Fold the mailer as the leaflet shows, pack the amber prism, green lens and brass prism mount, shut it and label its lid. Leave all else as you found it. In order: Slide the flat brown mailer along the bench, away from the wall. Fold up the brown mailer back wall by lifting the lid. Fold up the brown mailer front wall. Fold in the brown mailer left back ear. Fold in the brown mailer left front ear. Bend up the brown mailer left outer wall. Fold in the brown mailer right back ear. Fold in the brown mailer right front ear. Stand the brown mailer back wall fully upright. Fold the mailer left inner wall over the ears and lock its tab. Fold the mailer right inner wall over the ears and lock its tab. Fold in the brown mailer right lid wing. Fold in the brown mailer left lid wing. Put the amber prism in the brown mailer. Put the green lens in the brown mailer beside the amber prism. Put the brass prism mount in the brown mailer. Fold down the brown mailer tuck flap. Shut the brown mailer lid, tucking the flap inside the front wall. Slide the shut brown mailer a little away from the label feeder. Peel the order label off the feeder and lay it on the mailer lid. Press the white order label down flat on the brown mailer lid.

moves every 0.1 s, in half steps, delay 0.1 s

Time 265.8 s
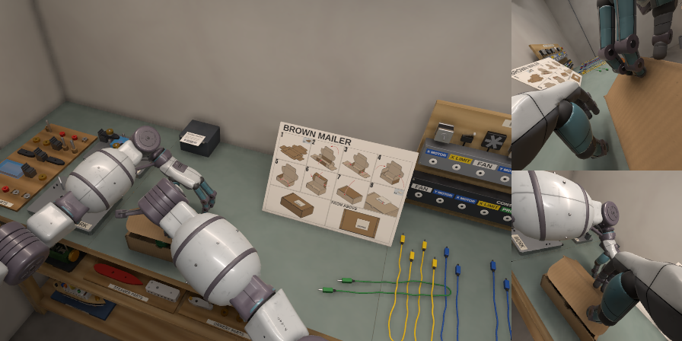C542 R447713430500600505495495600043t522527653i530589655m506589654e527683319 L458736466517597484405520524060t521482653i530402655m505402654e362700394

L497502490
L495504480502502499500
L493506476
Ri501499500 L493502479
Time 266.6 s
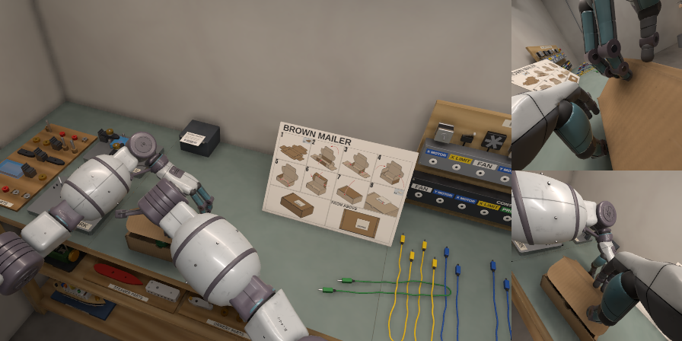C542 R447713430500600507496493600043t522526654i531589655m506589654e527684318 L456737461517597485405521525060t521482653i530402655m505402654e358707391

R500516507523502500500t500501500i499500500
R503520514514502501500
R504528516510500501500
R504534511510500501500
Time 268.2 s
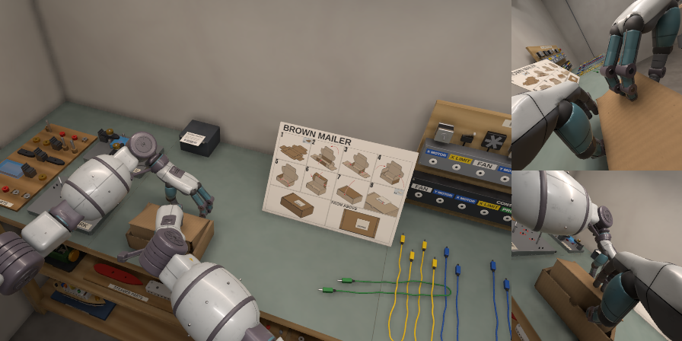C542 R447725431499594534498466594046t522525653i530591654m506591654e528697306 L456737460517597485405521525060t521482653i530402655m505402654e358707391

R496502514467500498500t498502500m500502500
R496504509465500499500i500500501m500501500
R496506505467500498500i499501501
R495510499467500498500t499505500
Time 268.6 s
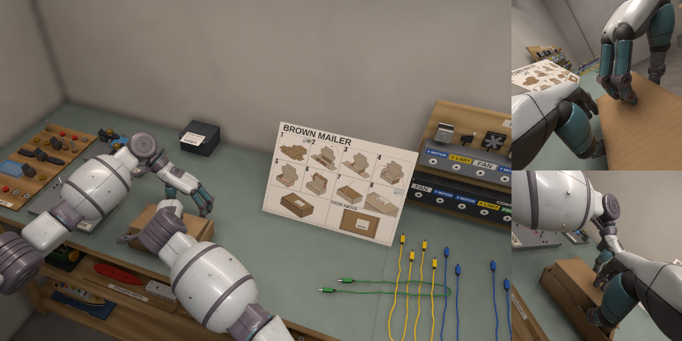C542 R446725432499599514498486599049t521523653i530591654m506593655e525691316 L456737460517597485405521525060t521482653i530402655m505402654e358707391

R495514496465500499500
R497516495467500498500e482476540
R495512496478500499500t501498500
Rt501497500 Li500499500
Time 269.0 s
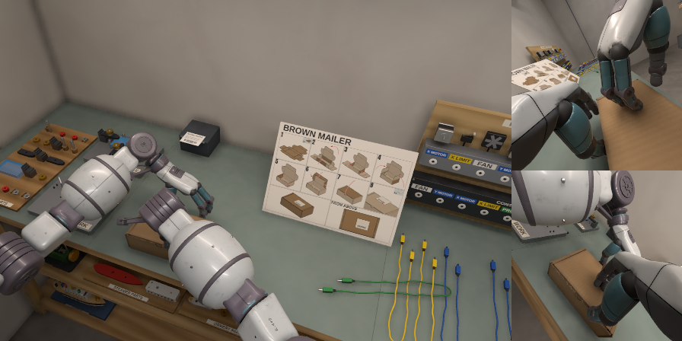C542 R445728430500600491498509600046t520527653i529593655m506593655e522687323 L456737460517597485405521525060t521482653i530402655m505402654e358706391

Ri501498500
hold
R500496500 L502496503
R500474500 L502480515i499500500
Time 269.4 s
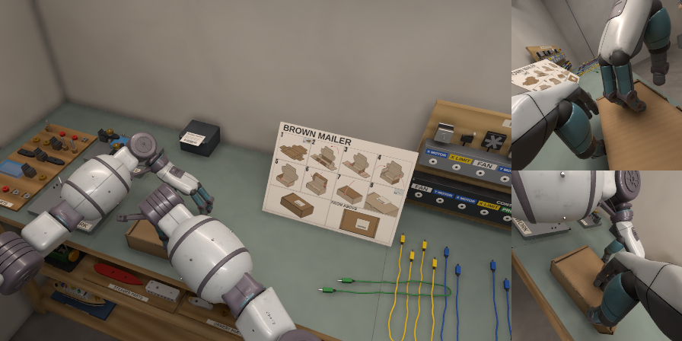C542 R445728429500599490498510599048t521524653i530592655m506593655e522687324 L456737460517597485405521525060t522482653i530402655m505402654e358706391

R501448502 L502456524
R502434499 L497424523
R504438495i500501500 L484408512
R522440483e522466490 L457416506
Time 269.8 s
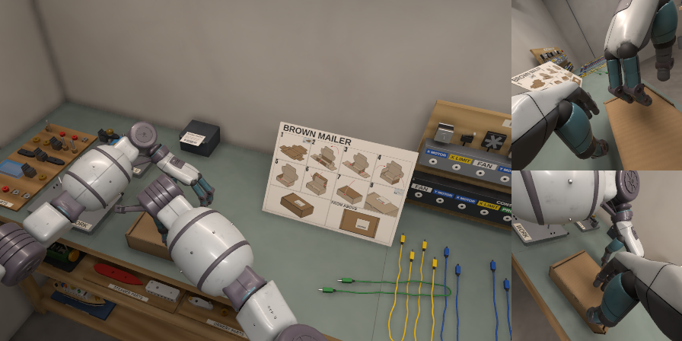C542 R445718429500599490498510599048t521524653i530592655m506593655e523682325 L456726465518597485405521525060t522482653i529402655m505402654e359699395

R542442469 L432436507e446494515
R557444458 L411456505e418496517
R558450456 L399464505e410498512
R539470471 L392468504e416504507
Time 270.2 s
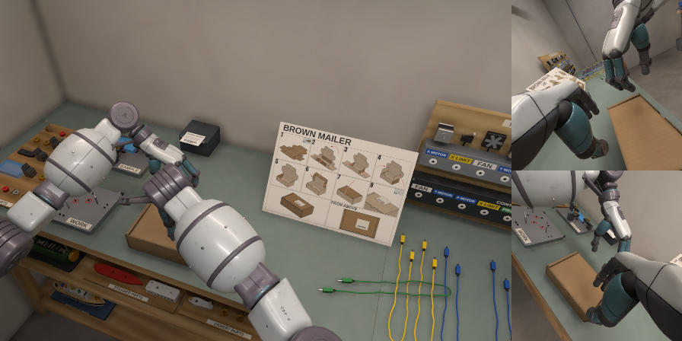C542 R455706422500600490498510599048t521524653i530592655m506593655e531675317 L441713466517597486405520525060t522482653i529402655m505402654e344698398

L394470503
R500502500 L393474506
L401474508
L436482505
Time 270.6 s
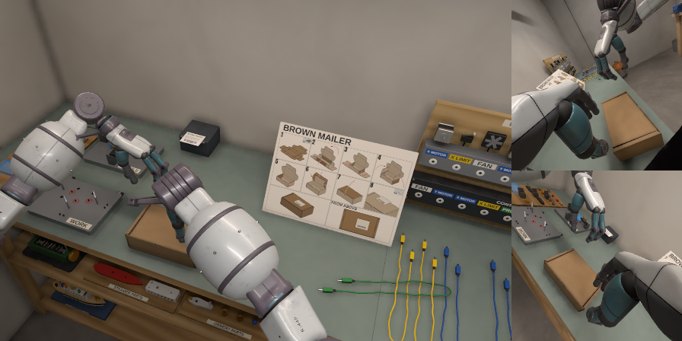C542 R458704420500599490498510599048t521524653i530592655m506593655e532674315 L419706467518597486405521525060t522482653i529402655m505402654e329699398

hold
hold
hold
hold
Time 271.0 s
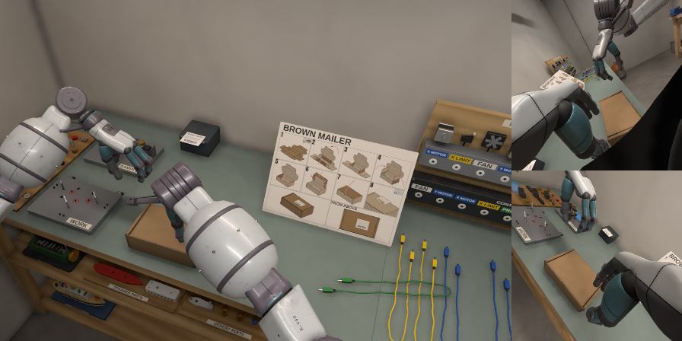C542 R458704420500599490498510599048t521524653i530592655m506593655e532674315 L414705467518597485405521525060t522482653i529402655m505402654e327699398

hold
R498498501 L496500500
R498498501
hold
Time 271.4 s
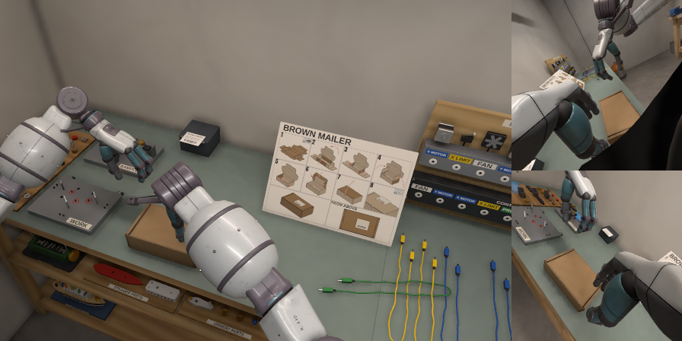C542 R458703420500599489498511599048t521524653i530592655m506593655e532674316 L413705467517597485405521525060t522482653i529402655m505402654e327699398

R500500500 L501502502
hold
hold
R540490486 L497506495498486501500t500503500i500496500m500496500
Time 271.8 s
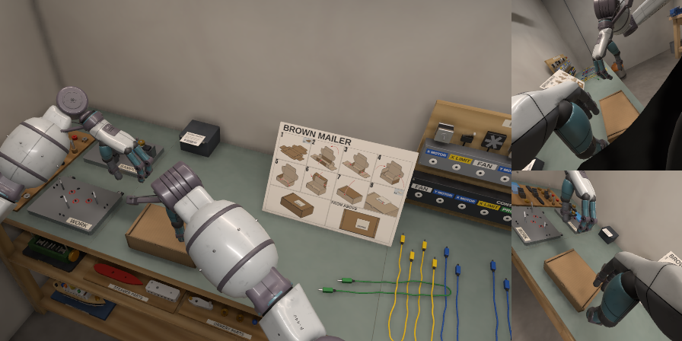C542 R458703420500599489498511599048t521524653i530592655m506593655e532674316 L413705467517597485405521525060t522482653i529402655m505402654e327699398

R583480471 L493512492497470502500t500507500i500493500m500493500
R605474463 L493516488495462503500t500508500i500493500m500492500
R597478465e540478429 L495512487495462503500
R560486480 L493514488494462501500
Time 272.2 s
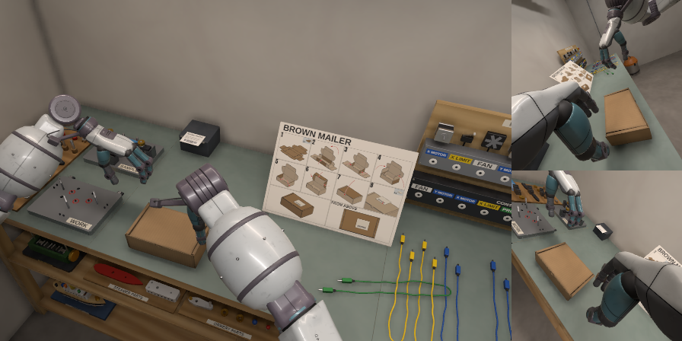C542 R476699413500599490498510599048t521524653i530592655m506593655e540671302 L412708465519597486402519500075t521489653i529395655m505394654e320707393

R520496495 L491518492494462501500
L492520493492462502500
L491518492493462504500
L493514488495462503500
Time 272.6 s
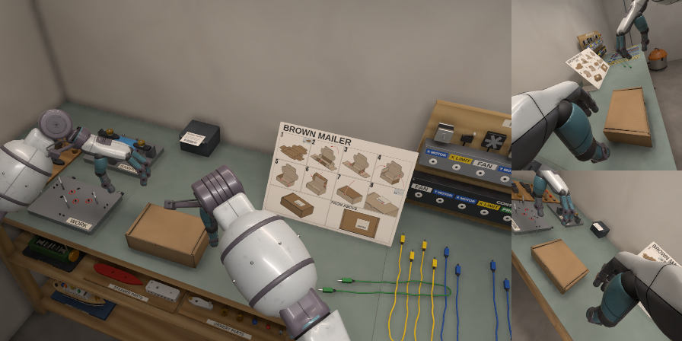C542 R479698413500599489498511599048t521524653i530592655m506593655e541670300 L410711463521597487405516472076t521490653i529394655m505394654e314714387

L495512487497462502500
L494516490495462503500
L492518491495462503500
L492518491495464503500
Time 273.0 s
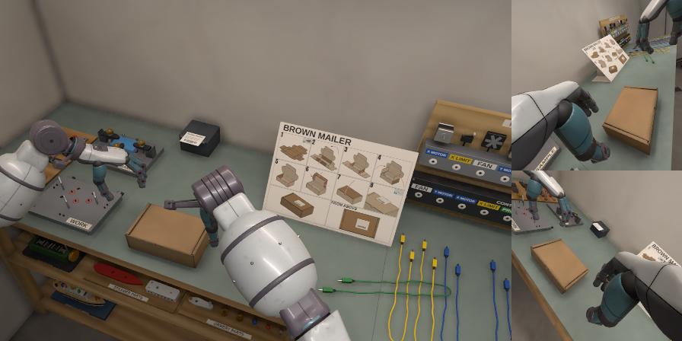C542 R479698413500599490498510599048t521524653i530592655m506593655e541670300 L409714461522597489417513446076t521490653i529394655m505394654e309720382

L494516490495464503500
L494514490495462503500
L494514490495462503500
L494516490495462503500
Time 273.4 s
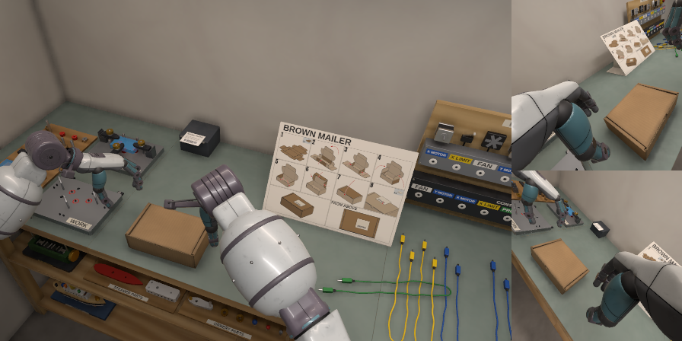C542 R479698413500599489498511599048t521524653i530592655m506593655e541670300 L407718459523597491435509425076t521490653i529394655m505394654e307724377

L495518491493462504500
L497518490493462504500
L498516492496464505500
L498516492496464505500
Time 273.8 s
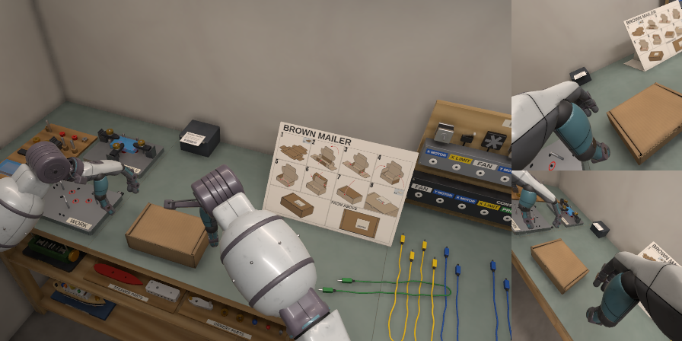C542 R479698413500599489498511599048t521524653i530592655m506593655e541670300 L406721457523597493458504409076t521490653i529394655m505394654e308728373

L498520492495464503500
L501536490495474503500
L503556489498488504500
L509570492499496503500
